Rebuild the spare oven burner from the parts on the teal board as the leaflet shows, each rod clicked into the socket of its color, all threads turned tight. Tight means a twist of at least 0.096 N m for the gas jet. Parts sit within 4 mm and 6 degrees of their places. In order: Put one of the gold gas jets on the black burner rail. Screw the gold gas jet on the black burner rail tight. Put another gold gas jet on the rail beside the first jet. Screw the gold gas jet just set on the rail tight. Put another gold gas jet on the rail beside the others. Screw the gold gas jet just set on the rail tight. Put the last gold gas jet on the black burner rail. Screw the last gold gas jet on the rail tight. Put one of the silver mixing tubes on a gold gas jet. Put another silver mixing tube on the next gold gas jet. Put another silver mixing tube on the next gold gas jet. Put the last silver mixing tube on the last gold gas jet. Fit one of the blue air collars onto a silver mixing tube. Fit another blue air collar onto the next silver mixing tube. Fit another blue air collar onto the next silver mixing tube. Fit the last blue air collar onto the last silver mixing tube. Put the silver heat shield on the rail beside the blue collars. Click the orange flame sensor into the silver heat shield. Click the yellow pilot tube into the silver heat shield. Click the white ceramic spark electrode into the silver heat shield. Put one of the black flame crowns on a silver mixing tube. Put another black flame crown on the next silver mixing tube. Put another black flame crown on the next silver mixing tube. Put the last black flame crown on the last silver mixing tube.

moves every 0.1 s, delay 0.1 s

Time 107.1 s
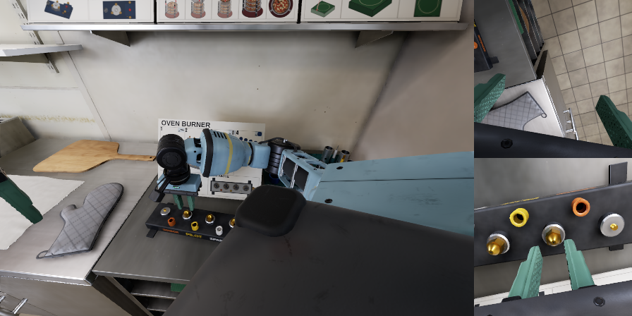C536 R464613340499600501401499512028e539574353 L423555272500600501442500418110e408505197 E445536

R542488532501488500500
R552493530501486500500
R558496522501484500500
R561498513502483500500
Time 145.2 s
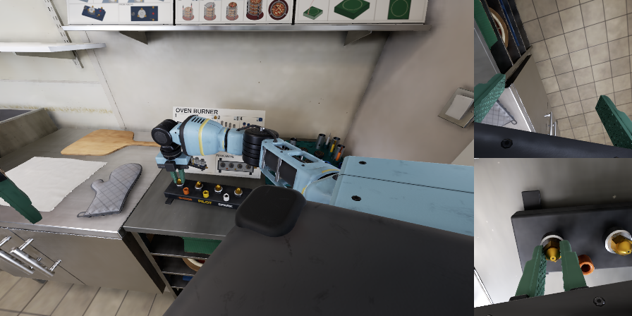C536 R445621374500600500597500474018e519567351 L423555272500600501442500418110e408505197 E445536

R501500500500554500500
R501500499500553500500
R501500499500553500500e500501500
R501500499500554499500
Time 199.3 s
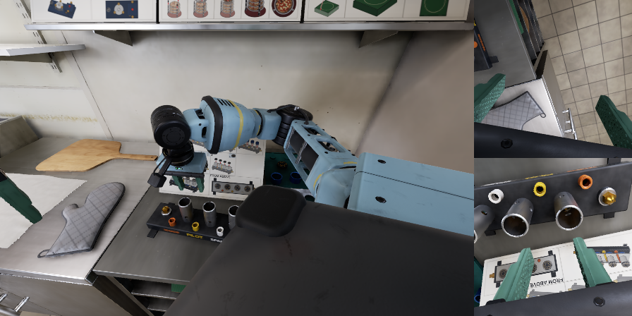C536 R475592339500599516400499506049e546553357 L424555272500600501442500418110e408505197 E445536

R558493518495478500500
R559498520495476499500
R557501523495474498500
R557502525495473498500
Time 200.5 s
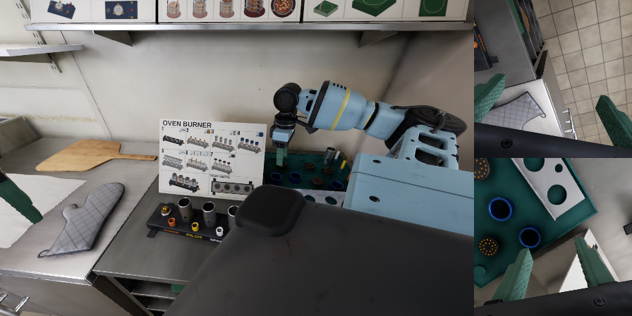C536 R549593375508600497465500406052e606546331 L423555272500600501442500418110e408505197 E445536

R552502537499469494500e505499494
R552502538500469494500e504500495
R552503539501470494500e503500497
R553502539502471493500e502499498
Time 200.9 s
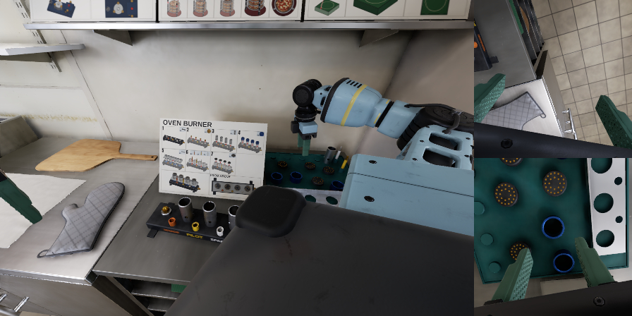C536 R572594391517599501509500400052e608545328 L424554272500600501442500418110e408505197 E445536

R552503539502472494500
R552505539502473494500
R551506539503475495500
R550510537504477496500
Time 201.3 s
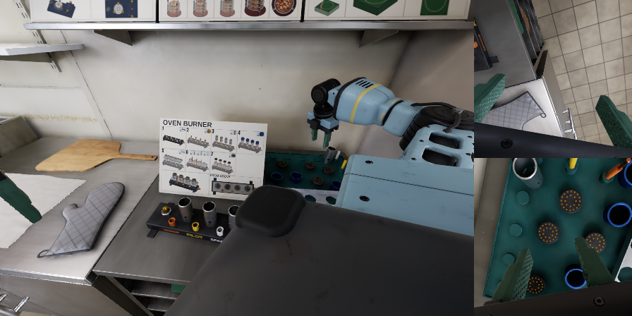C536 R596596407521597511547500412052e608544328 L424554272500600501442500418110e408505197 E445536

R546515533504479496500
R540518528503482496500
R529522521502488497500
R519524515502493499500
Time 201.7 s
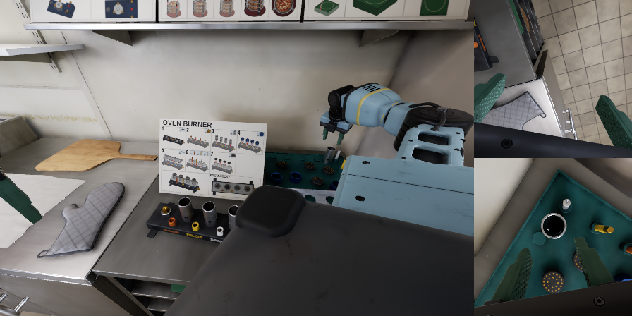C536 R613604419521596520568500427052e605546331 L424554272500600501442500418110e408505197 E445536

R510522509
R504517504
R501510502
R499504501
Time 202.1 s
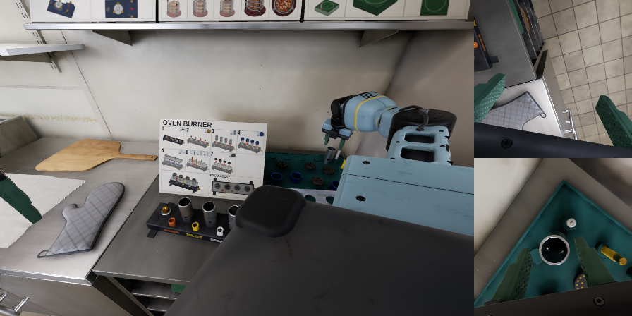C536 R617611421521595522570501428052e603548333 L424554272500600501442500418110e408505197 E445536

hold
hold
R500509500
R500517500
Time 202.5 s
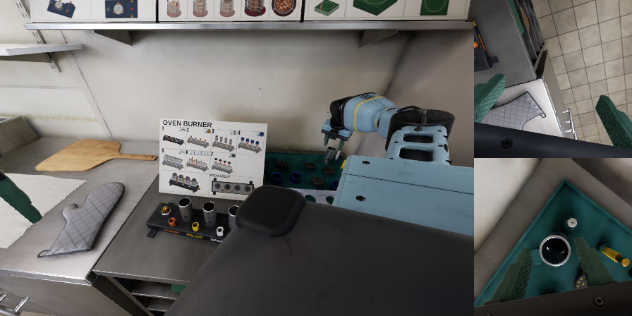C536 R616613422521595522570501428052e603548333 L424554272500600501442500418110e408505197 E445536

R500518500
R500513500
R500507500
R500504500
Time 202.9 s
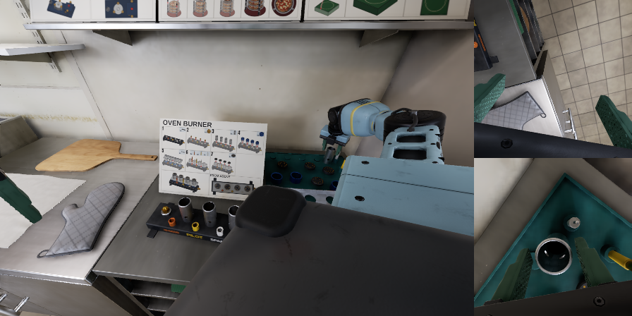C536 R616619421521595522570501428052e602549334 L424554272500600500442500418110e408505197 E445536

hold
hold
R500500500500500499460
R500500500500500499460
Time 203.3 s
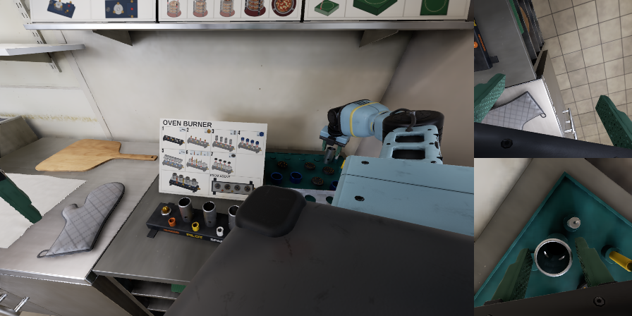C536 R616619421521595522570501428044e602549335 L424554272500600500442500418110e408505197 E445536

R500500500500500500460
R500500500500500501490
R499500500500500500490
R499500500500500500490
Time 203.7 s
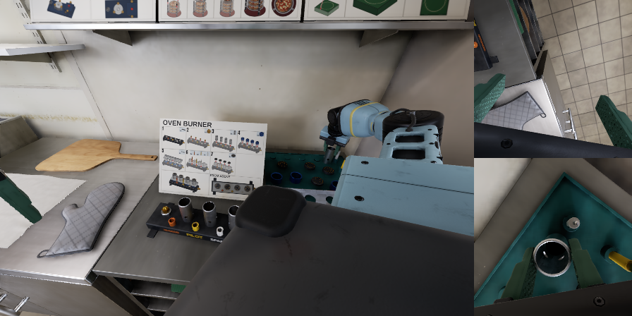C536 R616619421521595522570501428039e602549335 L424554272500600500442500418110e408505197 E445536

hold
hold
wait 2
R499489500
R498477498e507499494
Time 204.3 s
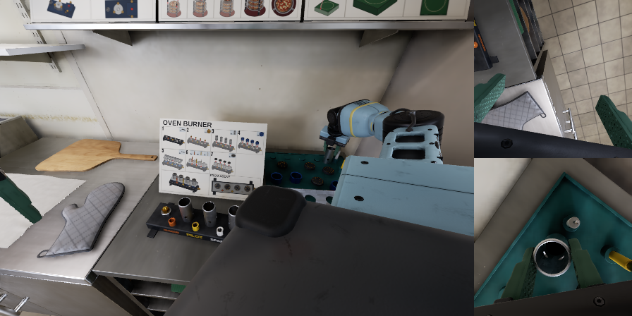C536 R616619421521595522570501428039e602548334 L424554272500600500442500418110e408505197 E445536

R493468490500499500500e515496485
R485464482
R476467472500499500500
R468472464500498500500
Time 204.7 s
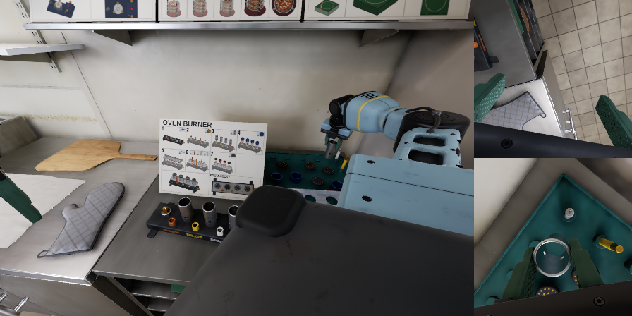C536 R611605416521595523571501429039e610545326 L424554272500600500442500418110e408505197 E445536

R462479460500498500500
R459484458499498500500e515494477
R456488457499497501500e511497482
R454491458499497501500e508497486
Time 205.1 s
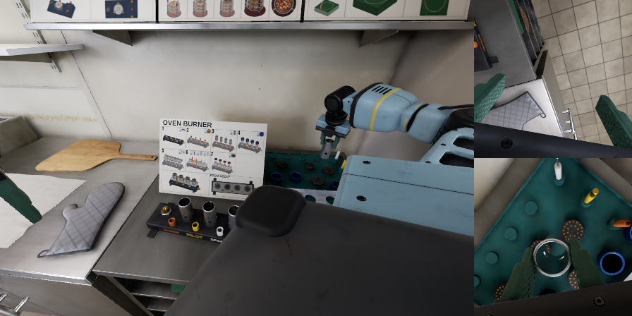C536 R595596399521595524573501432039e617542315 L424554272500600500442500418110e408505197 E445536

R452495459499497500500e504497493
R450496461499497500500e501499499
R450497462499497501500e497500505
R449497463499497501500e492500512
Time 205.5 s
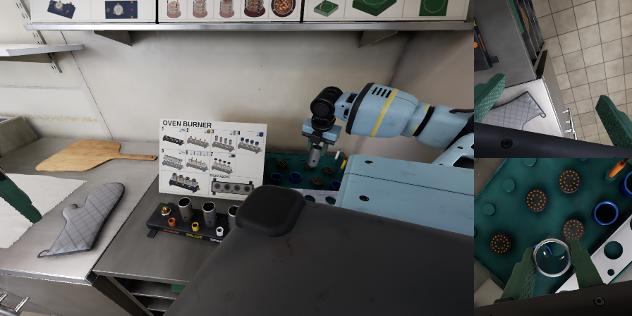C536 R574594381520595525576501435039e617541314 L424555272500600500442500418110e408505197 E445536

R447497465499497500500e488503520
R446498467499497500500e483505527
R445497469499497500500e477506533
R444497470499497500500e471508538
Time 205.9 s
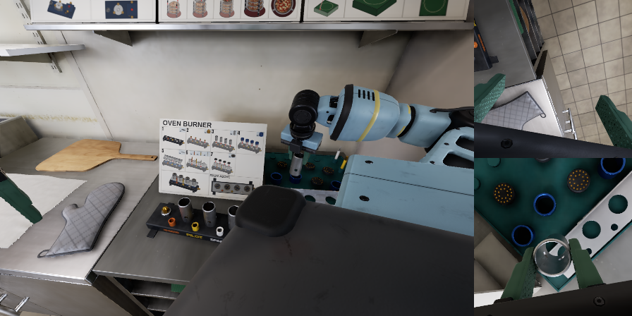C536 R551592367519595526579501439039e610543325 L424555272500600500442500418110e408505197 E445536

R443497473499496500500e462511542
R443497474499496500500
R442498476499497500500
R441497478500497501500
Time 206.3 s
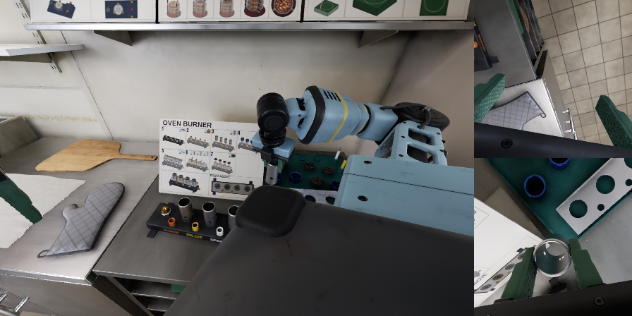C536 R527590355518595526582500443039e590548343 L424555272500600500442500418110e408505197 E445536

R441497480500497501500
R440496482500497500500e432509527
R440496485500497500500e432499519
R440496486500496500500e435493512
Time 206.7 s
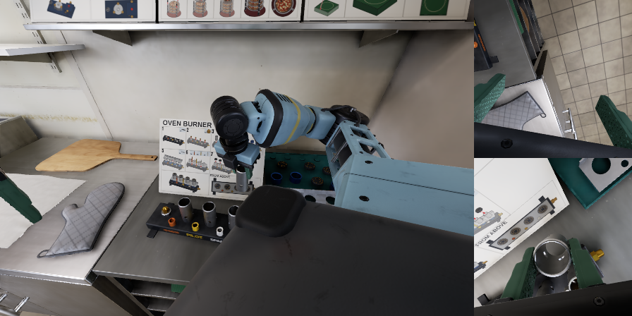C536 R501589347516595527585501447039e561552355 L424554272500600500442500418110e408505197 E445536

R440497487e437485505
R439497489500497501500e442477500
R438496492500497501500e444468494
R439498494500497500500e446467489
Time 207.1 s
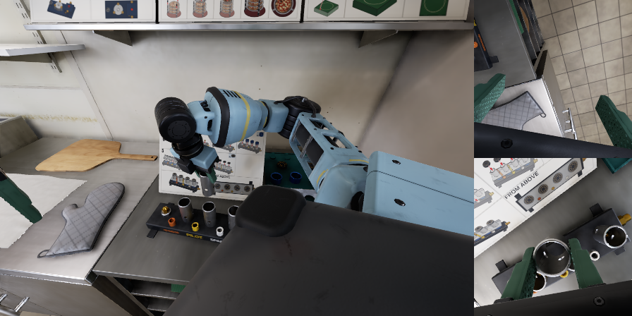C536 R474588342515595527587501451039e534543356 L424555272500600500442500418110e408505197 E445536

R441503496500497501500e450479486
R444511497500497501500e451495484
R456523498e462508487
R470532500500499501500e474515491
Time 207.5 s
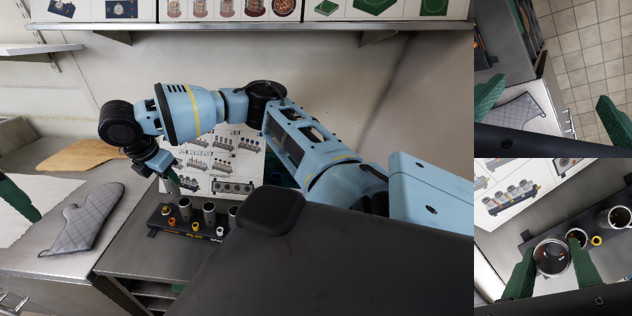C536 R449590340514595528589500454039e512539349 L424555272500600500442500418110e408505197 E445536

R484534501e486516496
R494531501
R499524500
R500516500
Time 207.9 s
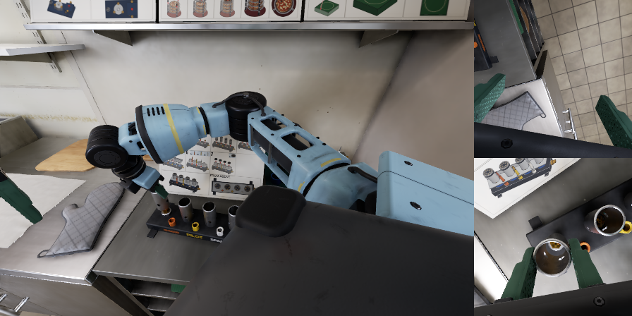C536 R443604340514595528589501454039e508545348 L424555272500600500442500418110e408505197 E445536

R501509500
hold
hold
hold
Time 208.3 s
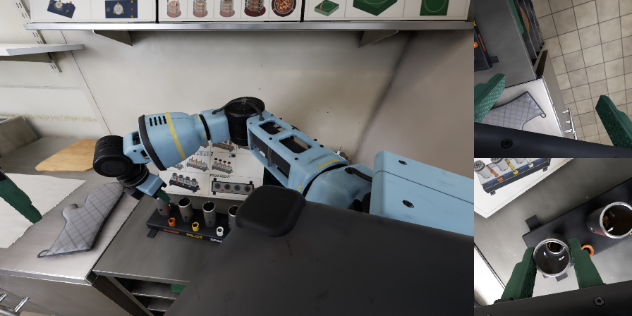C536 R443607340513595528589501454039e508546348 L424555272500600500442500418110e408505197 E445536

R500500500
R500501501
R499502501
R500504500
R500505499
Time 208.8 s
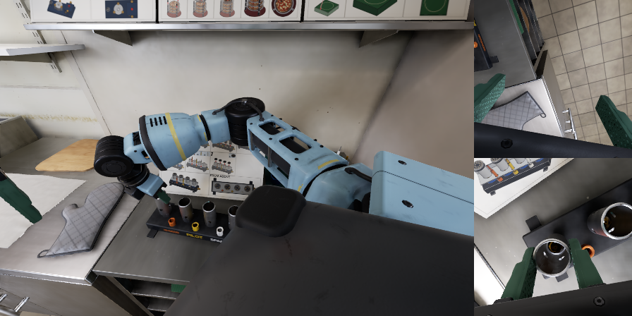C536 R443608341513595528589501454039e508547348 L424555272500600500442500418110e408505197 E445536

R500505500
R500505500
R500505500
R500505500
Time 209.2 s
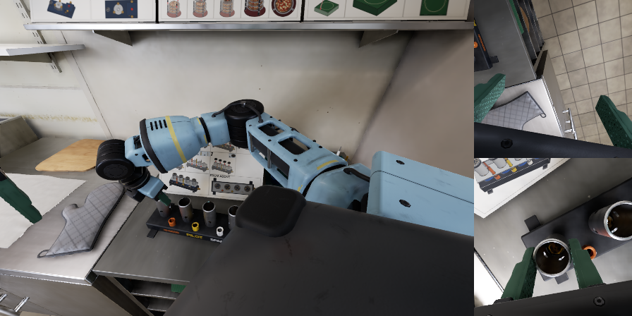C536 R443611341513595528589501454039e508548348 L424555272500600500442500418110e408505197 E445536

R500504500
hold
hold
R500502500500500500510
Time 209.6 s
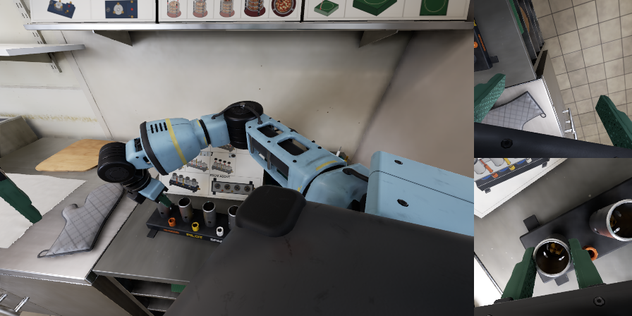C536 R443612341513595528589501454039e508549348 L424555272500600501442500418110e408505197 E445536

hold
hold
hold
R500499500
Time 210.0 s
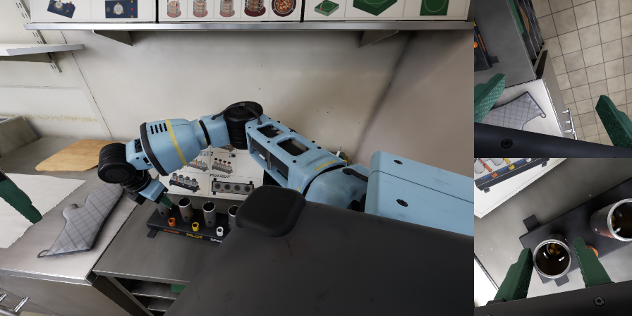C536 R443612341513595528589501454049e508549348 L424555272500600500442500418110e408505197 E445536

R500491500
R500480500
R502470500
R506464500500500500503e507481502
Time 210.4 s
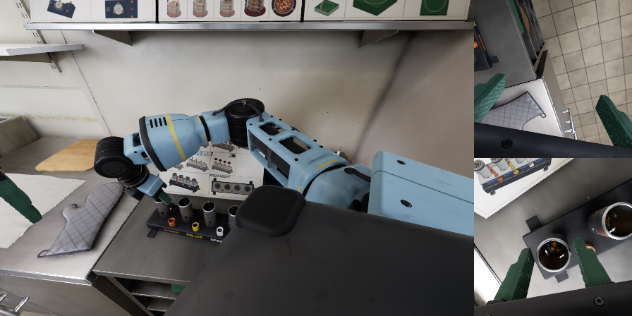C536 R443605341513595528589501454049e509545348 L424555272500600500442500418110e408505197 E445536

R518468502499500500500e520482507
R533476504498500500500e533488512
R547485506497500501500e546494515
R557492505497500501503
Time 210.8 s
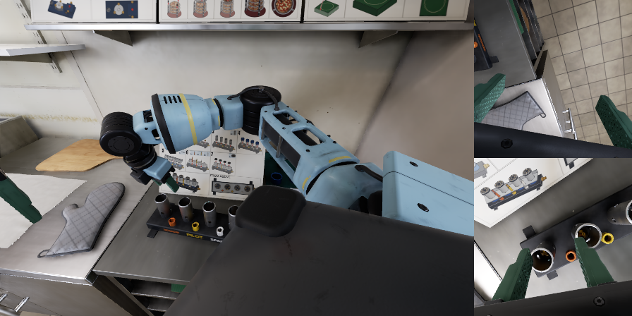C536 R456594342512596526589501455052e523540353 L424555272500600501442500418110e408505197 E445536

R561498504497499501500
R561503504497499501500
R561505504496500502500
R561506504495500502504
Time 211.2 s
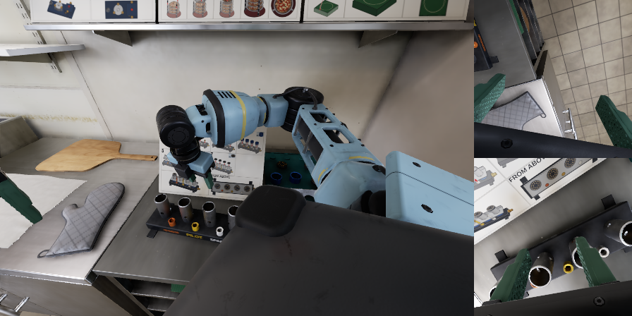C536 R483594344509597522590502455055e551543356 L424555272500600501442500418110e408505197 E445536

R562507505496500501500
R562507507496500501500
R560506509495500501500
R559506511495500501503
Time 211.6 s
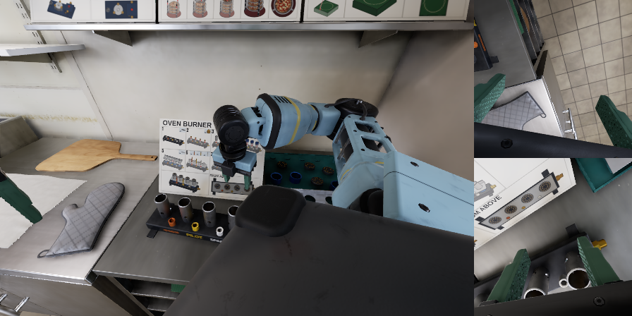C536 R510597347506599515590501456059e582549348 L424555272500600501442500418110e408505197 E445536

R558507515496499501500e562515461
R557507519496499502500e555518457
R556508524496500502500
R553508528497500501500
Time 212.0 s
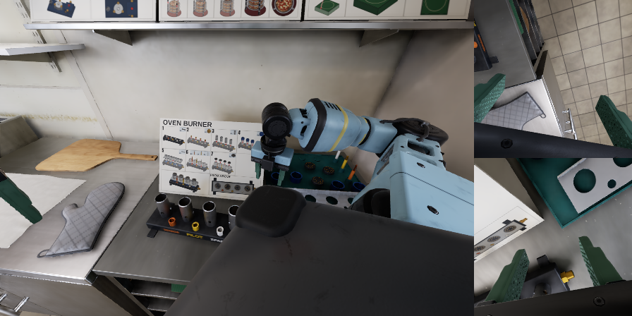C536 R535600355503600509590502456062e607556329 L424554272500600501442500418110e408504197 E445536

R550512533497500500500
R545514538497500501500e515505480
R541518540497500501500e507505490
R536521542497499501500e500502500
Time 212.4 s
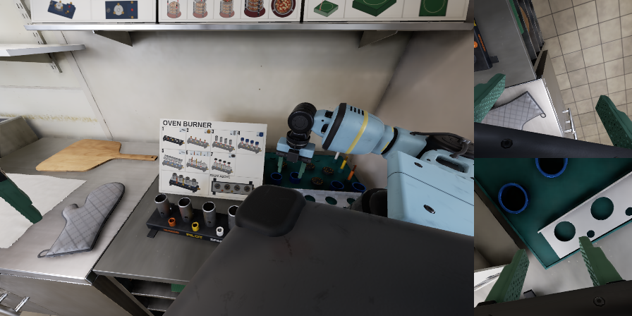C536 R555607371501600503590501457062e614558320 L423555272500600501442500418110e407505197 E445536

R529524539498499501500e496501505
R522526534499500501500
R514526526
R508525519
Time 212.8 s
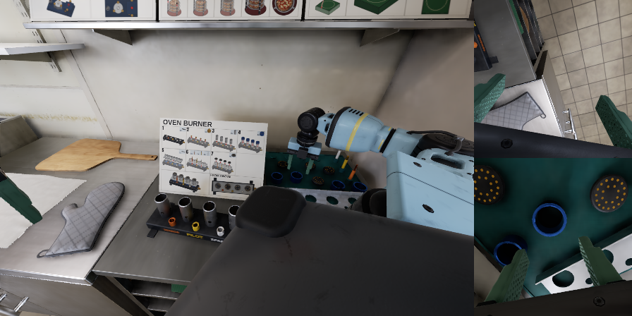C536 R566617385499600500590501457062e612557323 L424554272500600501442500418110e408504196 E445536

R504522511
R501516505
R500509501
hold
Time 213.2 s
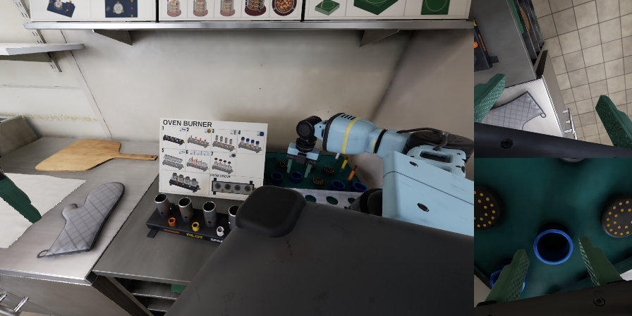C536 R567625388499600500590501457062e611557325 L424554272500600501442500418110e408504196 E445536

hold
hold
hold
R500505500
R500511499
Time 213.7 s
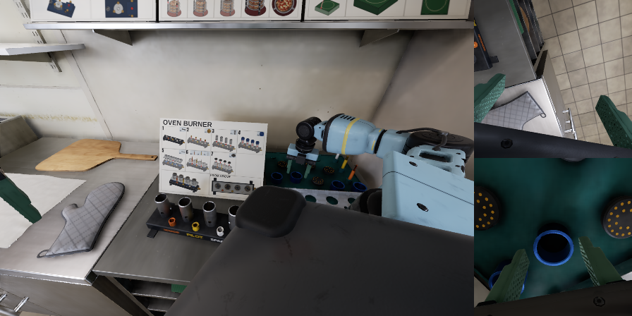C536 R567625388499600501590501457062e610557325 L424554272500600500442500418110e408504197 E445536

R500512499
R500511500e499504501
R499507500
R499504500
